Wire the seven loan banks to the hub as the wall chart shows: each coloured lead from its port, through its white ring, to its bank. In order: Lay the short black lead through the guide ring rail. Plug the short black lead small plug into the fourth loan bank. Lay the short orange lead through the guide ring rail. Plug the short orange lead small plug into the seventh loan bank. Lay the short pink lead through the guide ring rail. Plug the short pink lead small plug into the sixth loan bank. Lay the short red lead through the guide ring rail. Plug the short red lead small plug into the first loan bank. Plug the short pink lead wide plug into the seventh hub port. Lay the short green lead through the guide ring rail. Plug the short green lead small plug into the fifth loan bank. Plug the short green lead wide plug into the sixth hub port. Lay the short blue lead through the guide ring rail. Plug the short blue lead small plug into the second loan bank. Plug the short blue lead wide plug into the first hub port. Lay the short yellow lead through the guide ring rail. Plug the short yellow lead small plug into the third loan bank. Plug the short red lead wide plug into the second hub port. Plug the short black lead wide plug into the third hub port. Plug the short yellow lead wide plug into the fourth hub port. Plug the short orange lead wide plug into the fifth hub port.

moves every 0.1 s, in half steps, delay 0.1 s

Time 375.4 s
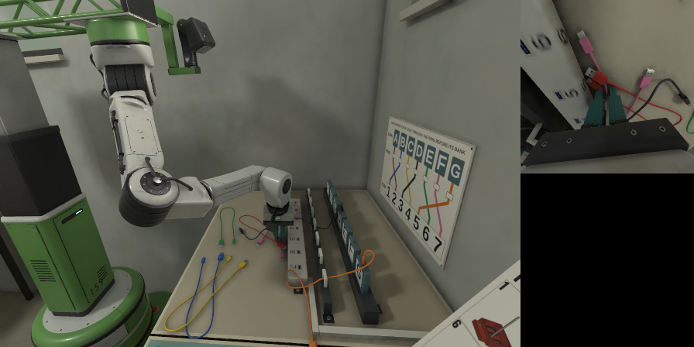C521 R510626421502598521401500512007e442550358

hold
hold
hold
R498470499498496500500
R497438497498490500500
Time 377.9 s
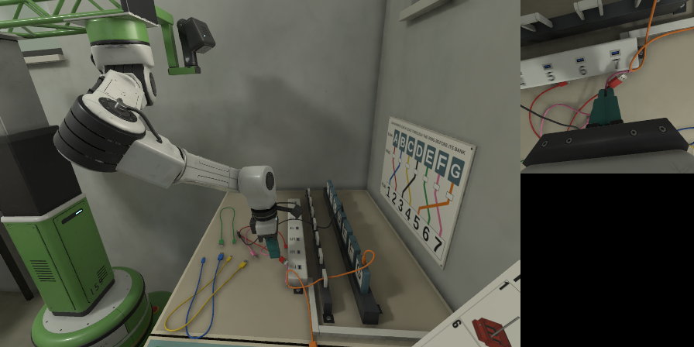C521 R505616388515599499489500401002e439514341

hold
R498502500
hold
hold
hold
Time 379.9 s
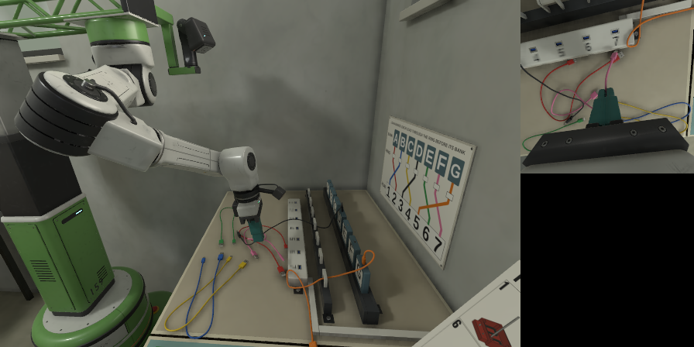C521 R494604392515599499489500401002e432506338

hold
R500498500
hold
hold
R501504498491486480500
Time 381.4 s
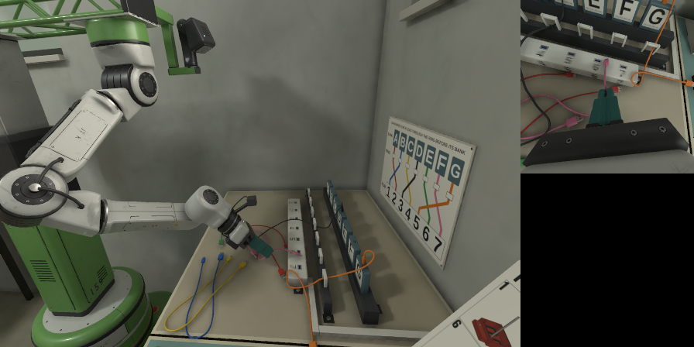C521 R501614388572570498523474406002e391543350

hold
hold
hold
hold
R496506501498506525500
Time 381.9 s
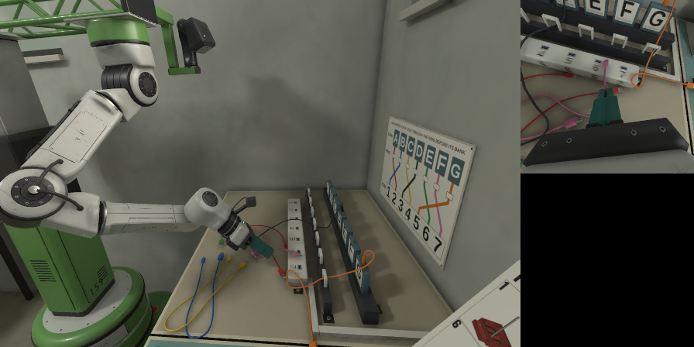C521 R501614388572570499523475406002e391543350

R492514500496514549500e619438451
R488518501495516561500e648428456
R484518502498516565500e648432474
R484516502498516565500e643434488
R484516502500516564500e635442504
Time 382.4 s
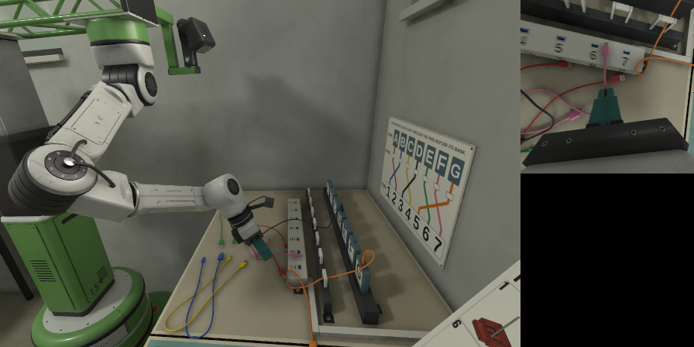C521 R499618388535593491521483404002e424527341

R486516502502516564500e626452517
R486514502504516565500e614464526
R486514502506516564500
R488512503507516558500
R493508504506510538500
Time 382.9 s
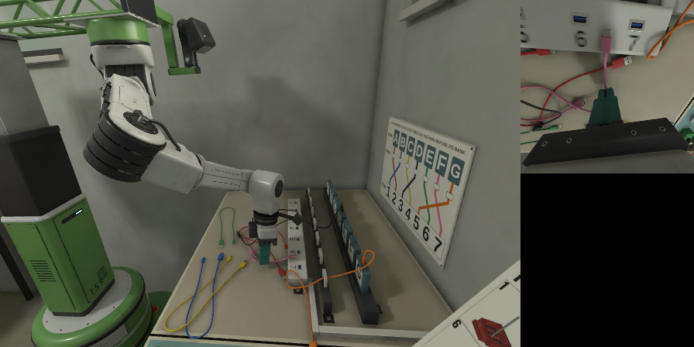C521 R495622389479598494513497401002e452520348

R497500503503504512500
R501482498502504477500
R505468497504506451500
R510462498505508441500
R516466500505508441500
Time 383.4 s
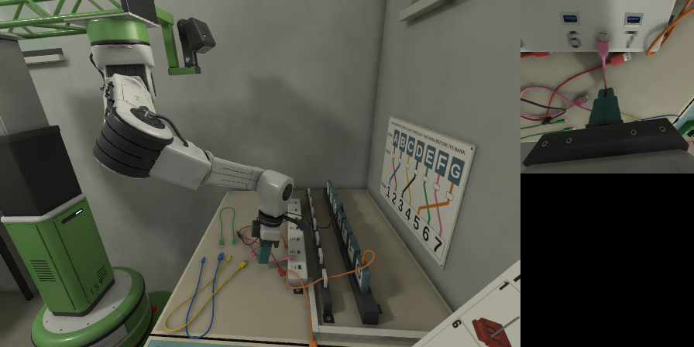C521 R495619389489599499507499400002e439519342

R527472499505508447500
R531480498504506458500
R522490498500504477500
R508496500500502492500
hold
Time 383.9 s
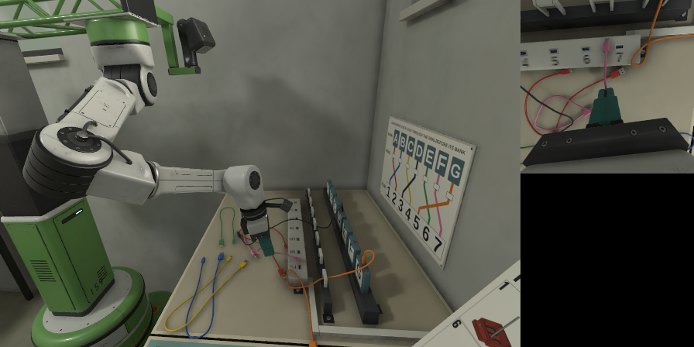C521 R501613388524597500502500400002e424524340

hold
hold
R505494503501496473500
R507486504502494450500
R503486505502494458500e402558519
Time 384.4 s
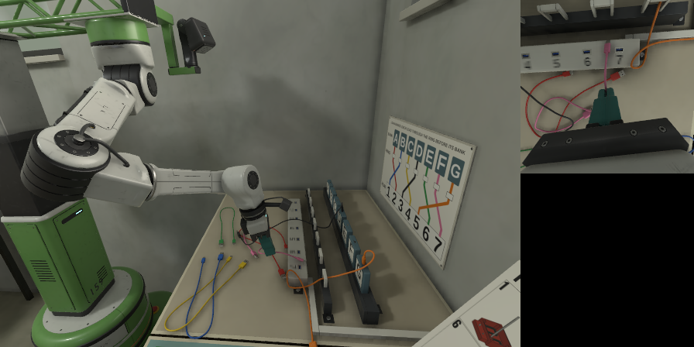C521 R501613389535594501503500400002e413530341

hold
hold
hold
hold
hold
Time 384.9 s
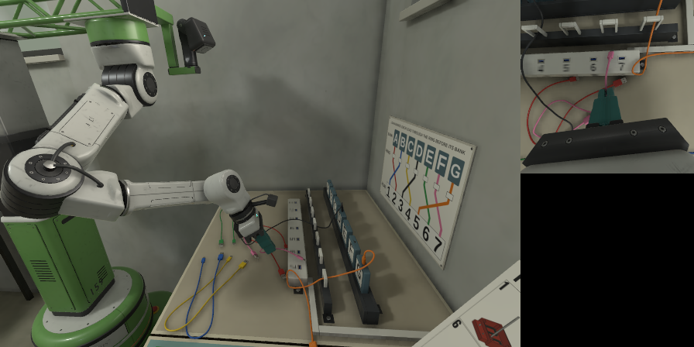C521 R502612389547588502505500400002e407533343

hold
R498518499498500525500
R493536498497500552500
R493544498497498567500e662432497
R492540500495498567500e658448519
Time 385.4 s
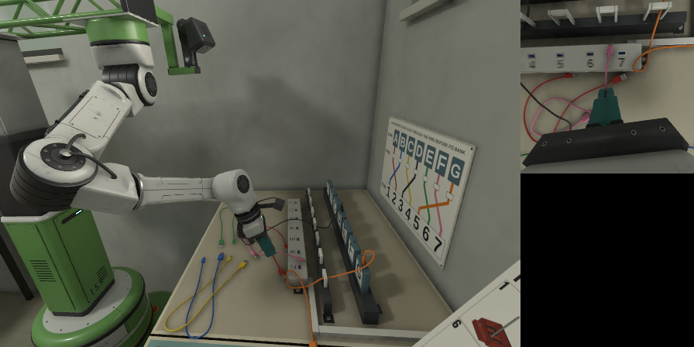C521 R501617389525597501505500400002e428524341

R494540500495498567500e648464536
R494536500496498563500e630486549
R496522501498500540500e580500537
hold
R498500499499500502500
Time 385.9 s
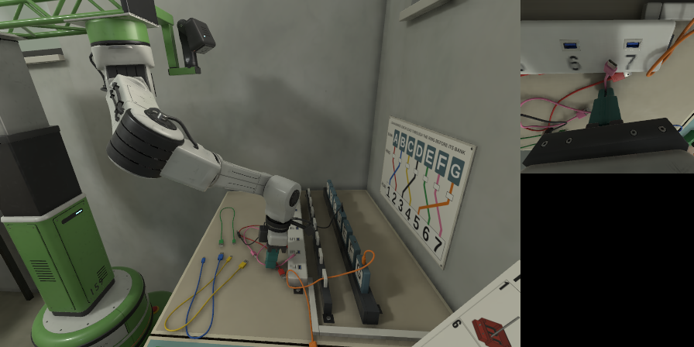C521 R500625389478598499506500400002e454520349

R498500500
hold
hold
hold
hold
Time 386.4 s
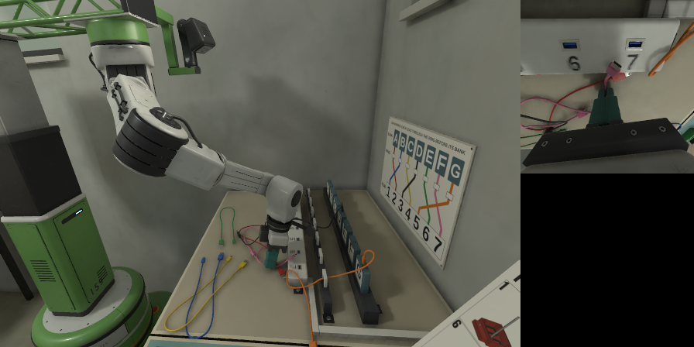C521 R500625389478597498507500400002e454520349

hold
hold
hold
R500496500501500498500
R500482500501502481500
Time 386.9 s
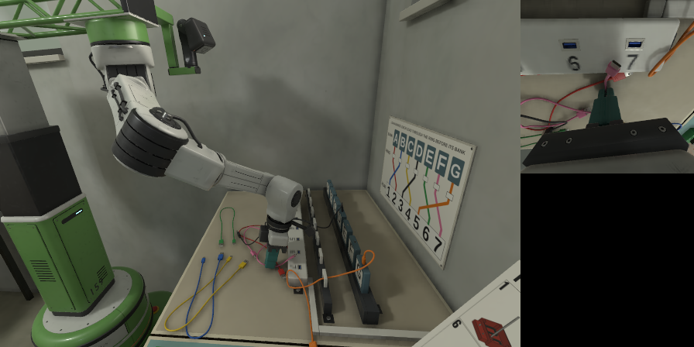C521 R500625389478597498507500400002e453520349

R500468500503502464500
R498458499503502454500
R502458500504504451500
R509462502504504450500
R513470503504504450500
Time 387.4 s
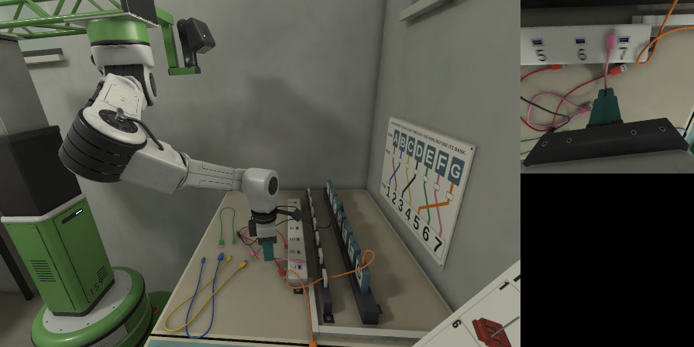C521 R500616389512599500504500400002e430520340

R511482501502502467500
hold
hold
R500500500
hold
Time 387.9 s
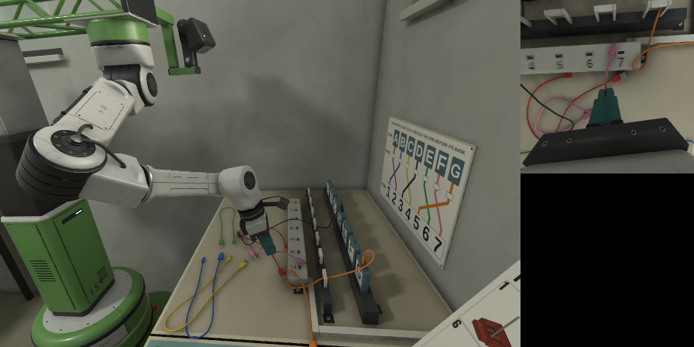C521 R502613389531595501503500400002e421525340

hold
hold
hold
R500494500502494468500
R502488500504488437500e339586531
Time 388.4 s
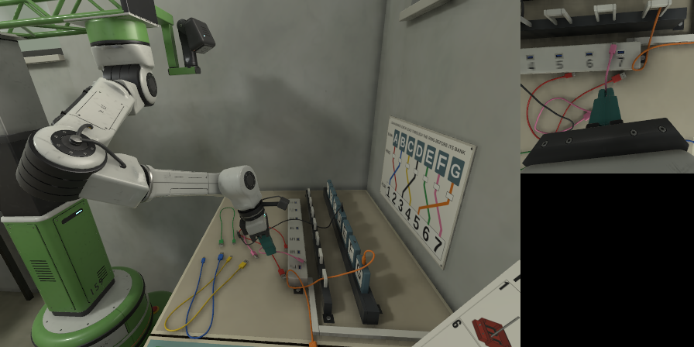C521 R502613389533595501504500400002e417527340

R500482502507486424500e302612564
R503482503508488426500
R501486504503490450500
hold
R500500502501498496500
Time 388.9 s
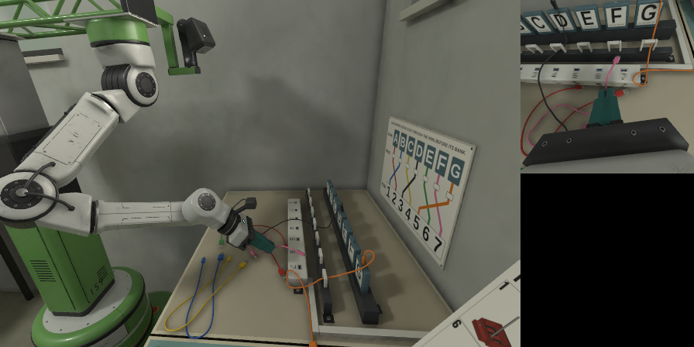C521 R502609389576565510514499401002e382547355

hold
hold
hold
hold
hold
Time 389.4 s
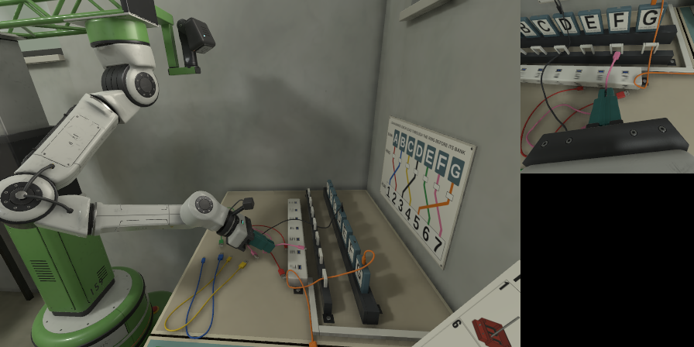C521 R502610389576564511514500401002e382547356

hold
hold
hold
hold
hold
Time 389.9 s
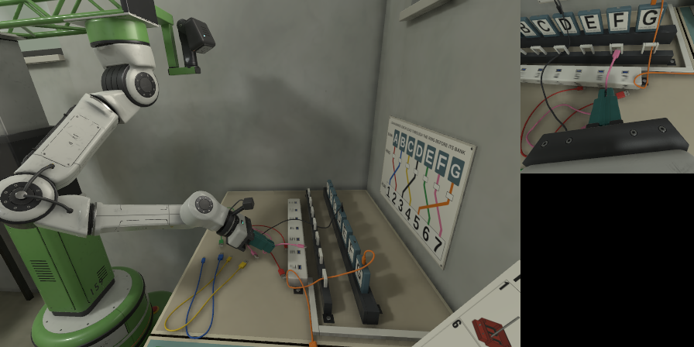C521 R502610389576564511514500401002e382547356

R505510497501492506500
R511520495503484512500
R515526494503478514500
R513524495503480514500
R509512496500486508500
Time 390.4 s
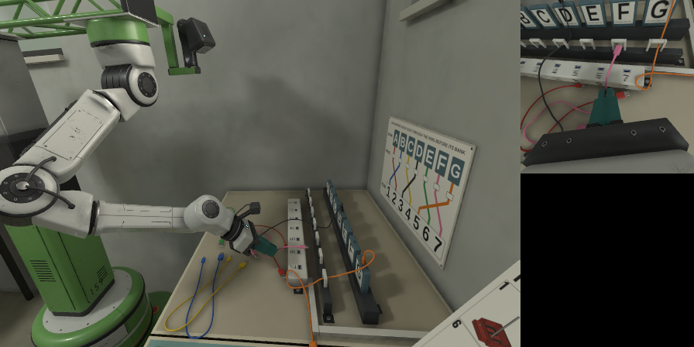C521 R504613389570569519523503403002e391540348

hold
hold
hold
hold
hold
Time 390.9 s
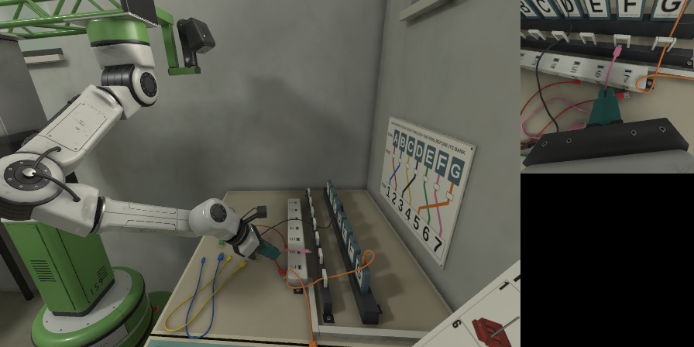C521 R505615388566571523529504404002e397535345

hold
hold
hold
hold
hold
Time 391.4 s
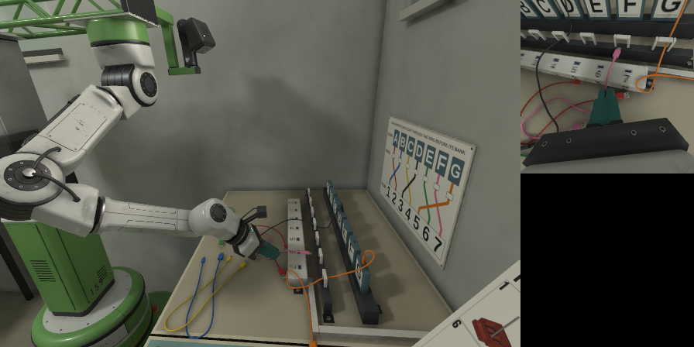C521 R505615388566571523529504404002e397535345

R511502501504500522500
R523502500506500538500
R533498500502500531500
R534498497
R534498497
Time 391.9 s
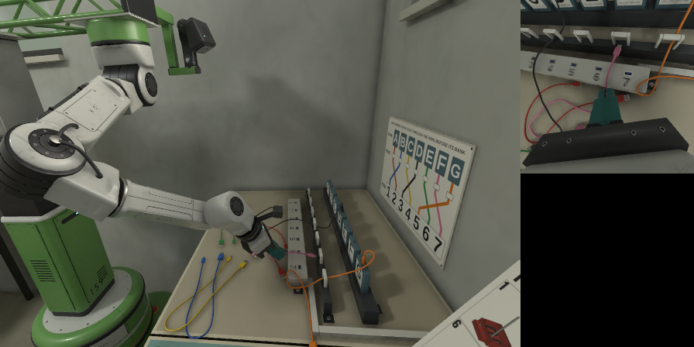C521 R510615388552582524527511404002e419520339

R534500497
R534500497501500504500
R536502495501500510500e563470504
R538502494501500512500
R536504497502500514500
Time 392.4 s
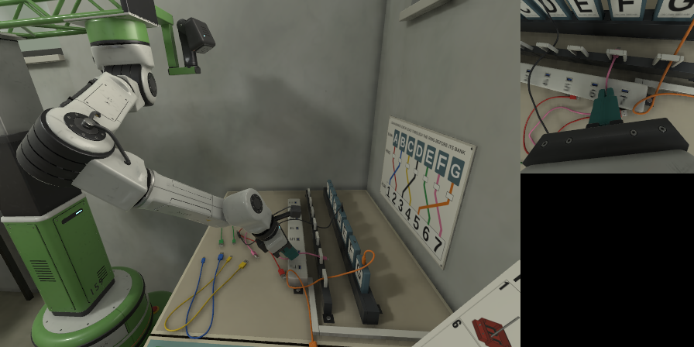C521 R520616387549584525527513405002e433515340

R534504495502500514500
R534502495501500512500
R522500496
hold
hold
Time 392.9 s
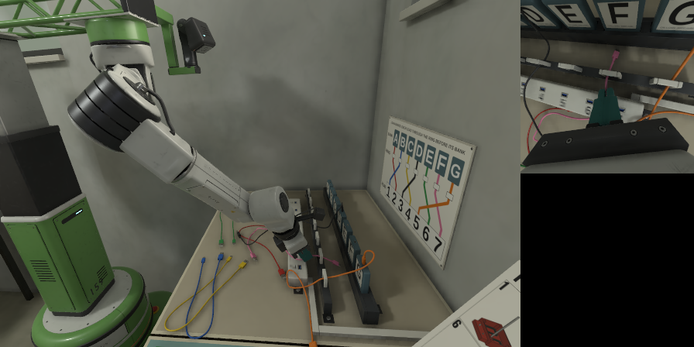C521 R527616386541588526525516405002e447506343

hold
hold
hold
hold
hold
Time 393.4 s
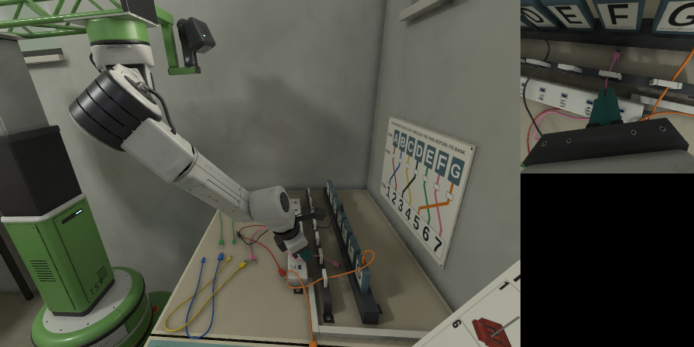C521 R527616386541588526525516405002e447507343

hold
hold
R500498500500500500520
hold
hold
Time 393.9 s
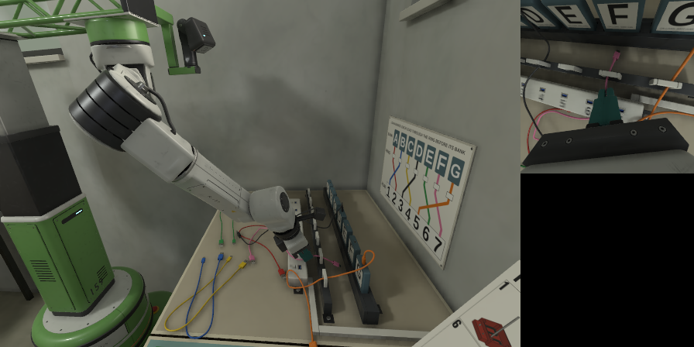C521 R527616386541588526525516405002e447506343

hold
R500500500
hold
hold
hold
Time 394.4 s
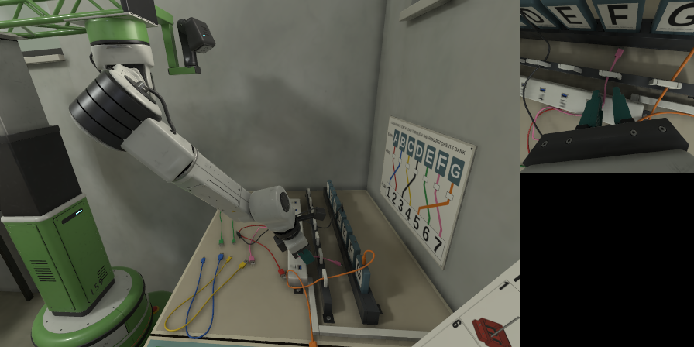C521 R527616386541588526525516405022e447507343

R500494500499502502500
R500468500497512505500e497480497
R504442501494524510500e485476491
R514452498492544518500e493504498
R524480498492560527500e526522514
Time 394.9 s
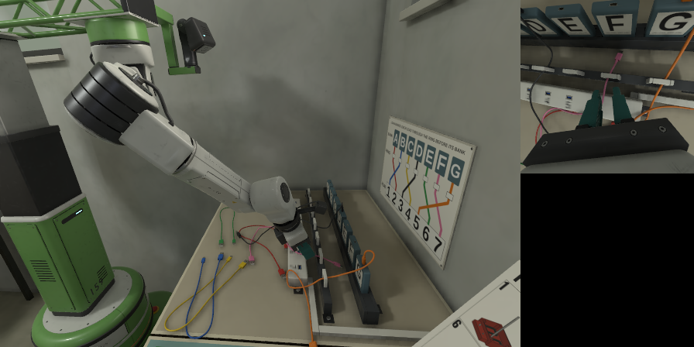C521 R528609386539590518513515402022e446504342

R529496499493568531500e561510530
R531498498494570533500e578498540
R532498496498570532500e575496543
R532498496502570531500
R532498496508568531500
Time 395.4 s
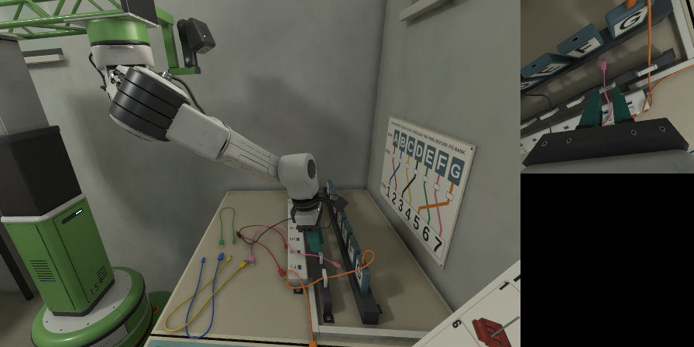C521 R536607385517599498451507413022e463506351

R531496498509564529500
R518496499507542519500
hold
hold
hold
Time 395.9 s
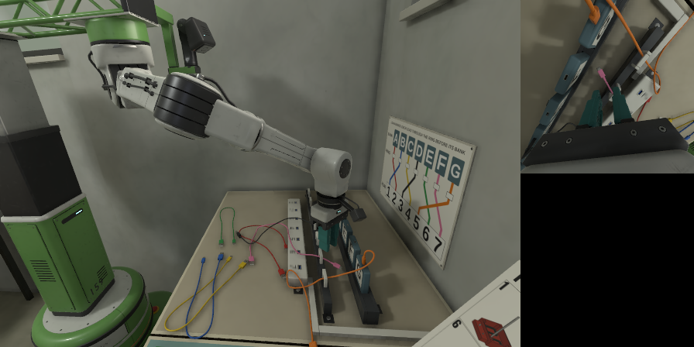C521 R540607384500600500422500438022e470508357

hold
hold
R502500500500530500518
R503500497500560500500e502502501
R503498497500574502500
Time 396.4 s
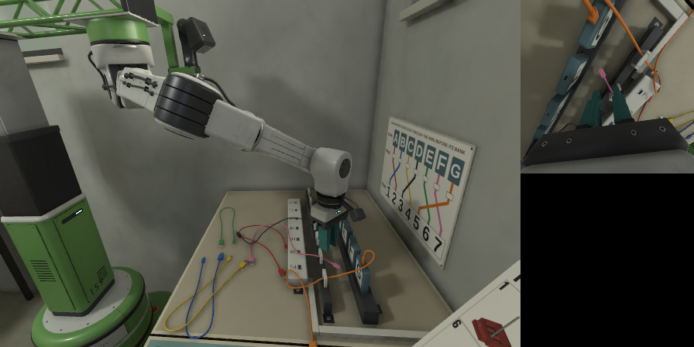C521 R541607384500600500414500449022e470508357

R503496497499574502500
R503498497499574502500e503506503
R503500497500574502500
R503500497500576502500
R503498495500576502500e496504499
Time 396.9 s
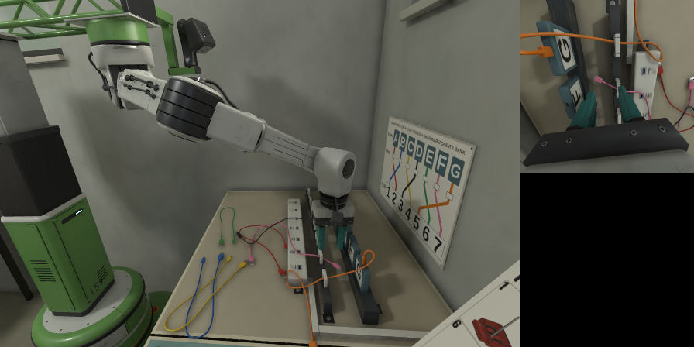C521 R542607383498600501401498514040e470510357

R503498497500574502500
R503498497502574501500e498502499
R503500497502574501500
R505498495500574500500
R503498495500574500500e495506497
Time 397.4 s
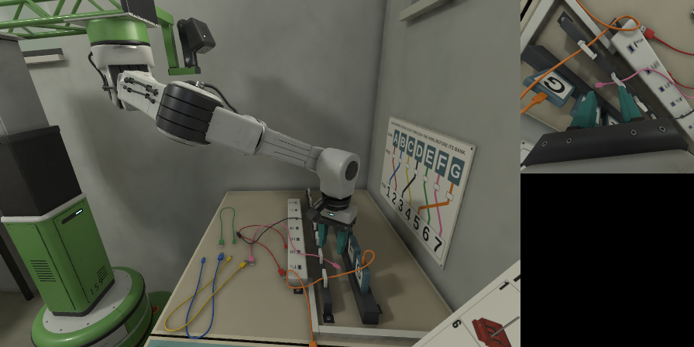C521 R543607382498600503432496573040e469511357

R503500497502576501500
R505502497504576501500
R505504495504574501500e495508497
R504502493504574499500
R505504495504574499500
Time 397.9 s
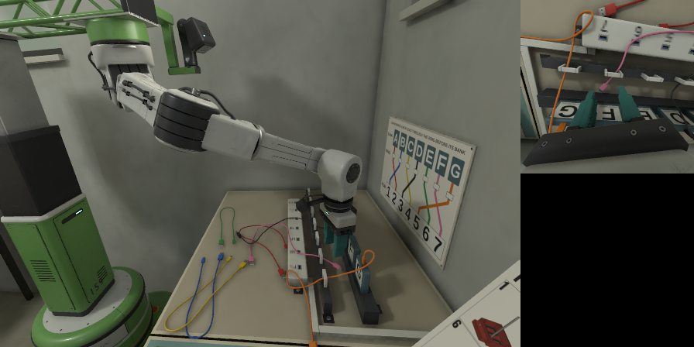C521 R544607381501600506493494600040e467514356

R507506494504574499500e488514495
R507506494503570497500e490510494
R505504495503546497500
hold
hold
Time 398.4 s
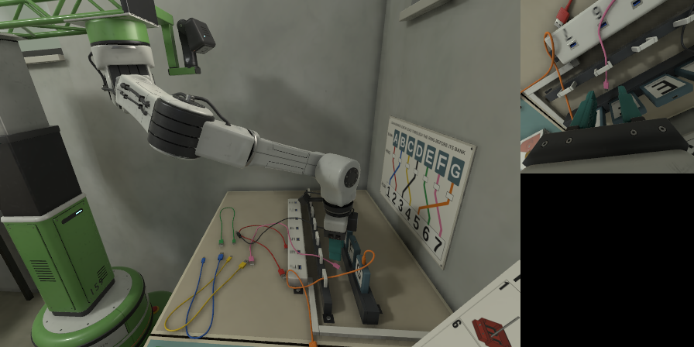C521 R545609380506600508545491589040e465516355

hold
hold
R500498500500500500482
hold
hold
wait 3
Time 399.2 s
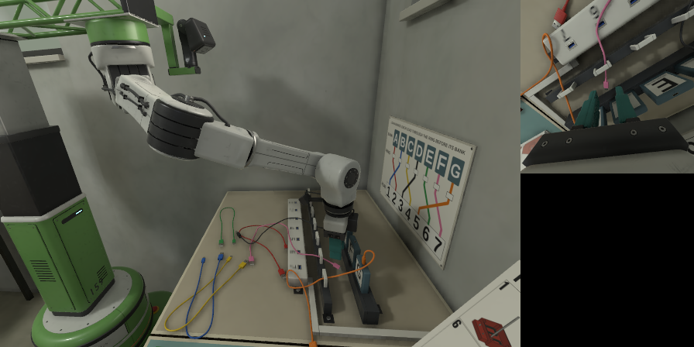C521 R545608380506600508545490589022e465516355

R499502502502502501500
R495520503515514502500
R492538502525526502500
R492546502525526502500
R495540505516518500500
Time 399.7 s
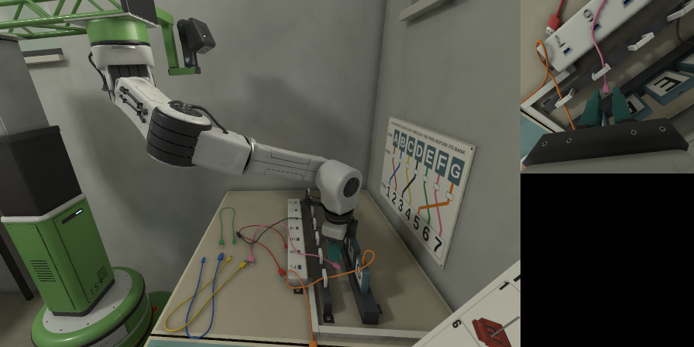C521 R544614380506598519555481581022e462523355

R498536507508510500500
R501528506
R501516506
R500506502
hold
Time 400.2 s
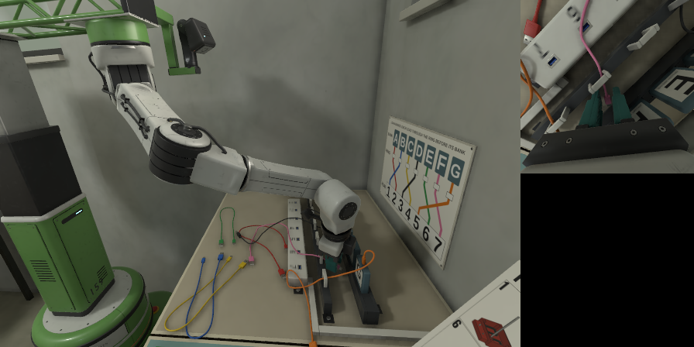C521 R544621382508597524560477577022e462528357

hold
hold
R498498500500500500478
Re502492500
hold
hold
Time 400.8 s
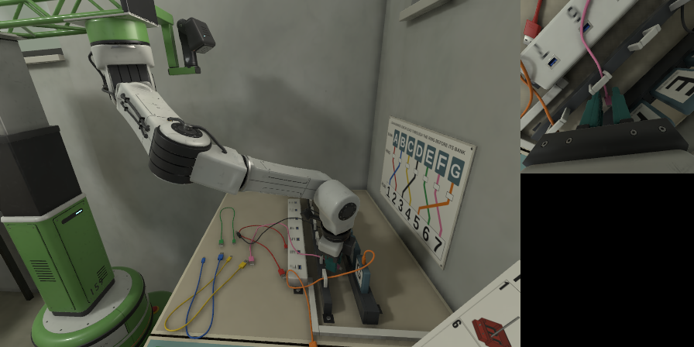C521 R544621382508597524560477577011e462527357

hold
hold
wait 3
R498466500500496500500
R496436501500490500500
R494426501500468502500
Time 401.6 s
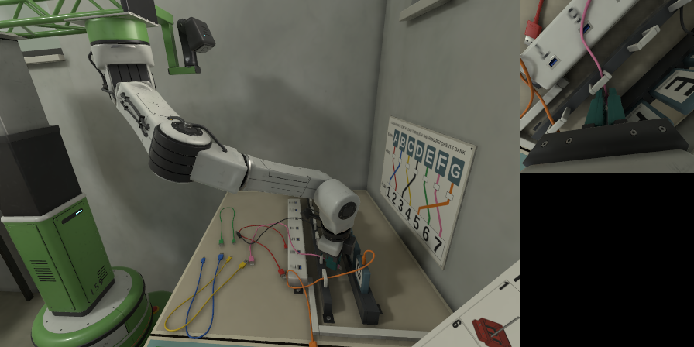C521 R544616382508597524558477578010e461524355

R491438506501442504500e518458499
R493446506501430504500e529462509
R495454503499428504500e535468516
R496464501498428507500e537476524
R500470498496426509500e546482534
